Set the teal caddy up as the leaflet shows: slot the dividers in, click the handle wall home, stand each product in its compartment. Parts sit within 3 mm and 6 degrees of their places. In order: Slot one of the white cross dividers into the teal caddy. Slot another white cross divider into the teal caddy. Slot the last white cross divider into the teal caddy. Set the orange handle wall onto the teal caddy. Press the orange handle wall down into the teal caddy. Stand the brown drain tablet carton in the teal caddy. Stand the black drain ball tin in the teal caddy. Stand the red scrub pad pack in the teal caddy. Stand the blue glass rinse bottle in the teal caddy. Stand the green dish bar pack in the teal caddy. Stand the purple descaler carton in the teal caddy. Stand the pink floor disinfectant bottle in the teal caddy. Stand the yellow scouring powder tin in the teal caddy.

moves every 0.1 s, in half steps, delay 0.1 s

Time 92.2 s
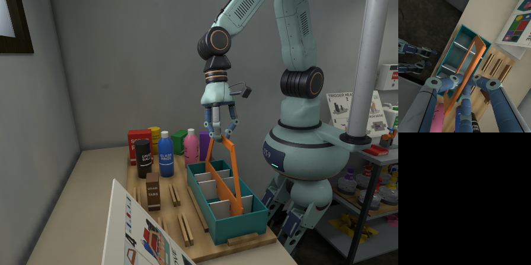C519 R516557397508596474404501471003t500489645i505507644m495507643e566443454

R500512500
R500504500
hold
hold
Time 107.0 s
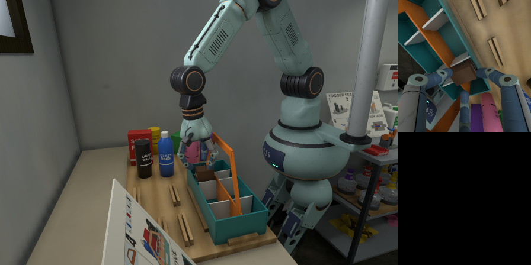C519 R502580406515599504428507569053t500465646i529517647m470517646e545460440

R483484508500506500500t500494500i506503500m495503500
R461468518502512501500
R444456530502516501500
R432452534501516502500
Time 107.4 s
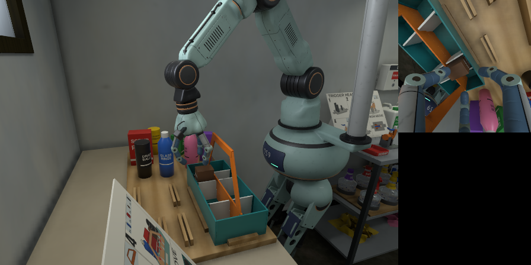C519 R497575409515599504433507574062t500460647i534520647m466519646e545459442

R424450539501516504500
R426454541501516504500
R425458543499516504500
R422462546498518506500
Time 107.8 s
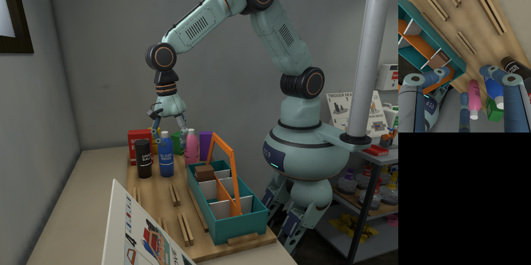C519 R480564418512599502443505582065t500460646i535520647m465520646e541460447

R421470550498520508500
R422480554497522512500
R425498559494522513500
R428514561492520514500
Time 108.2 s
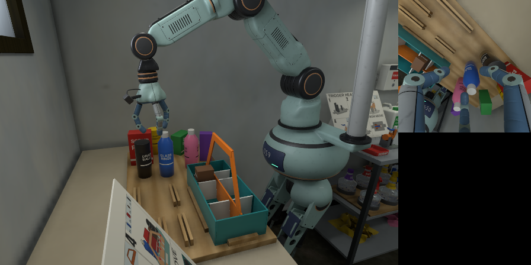C519 R463559429506600498456504590065t500460646i535520647m465520646e536463453

R438530557489514518500
R451536548488508519500
R472526532489504518500
R490512514492502512500
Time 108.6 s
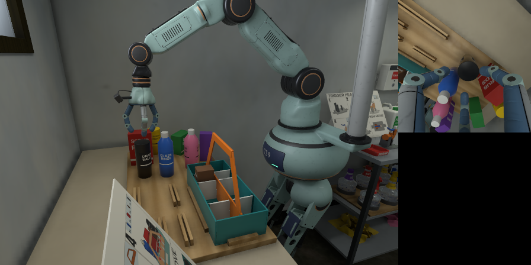C519 R450565440494599489464508593065t500460646i535520647m465520646e531466460

R497502503496502507500
R501500498499500504500
hold
R500500500
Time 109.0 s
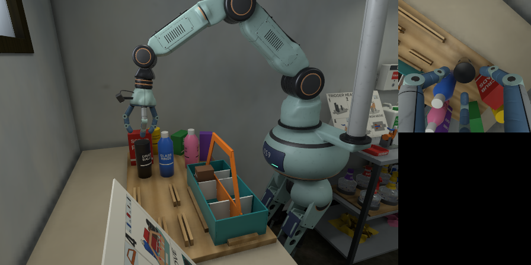C519 R449566441489598487464509593065t500460646i535520647m465520646e532465462

hold
hold
hold
R499518498
